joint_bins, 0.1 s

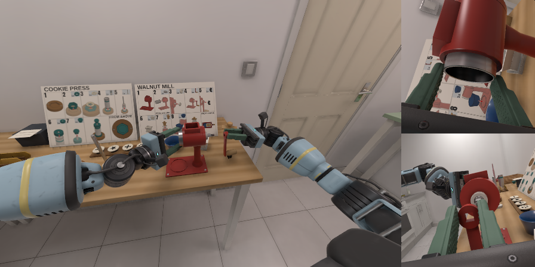R joints 69 49 -32 76 -22 74 -86, 565 -272 154, 10 97 22, 99 -11 0, 24. L joints 122 24 -109 99 -32 -22 -138, 608 -83 149, 56 -82 -8, -12 1 -99, 58. Torso joints 391. Base. Camera 204 -29 434, 78 -28 -55, -34 -94 0

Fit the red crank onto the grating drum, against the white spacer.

126 124 129 127 128 124 124 1 128 128 128 128 128 128 128 112 128 128 128 128
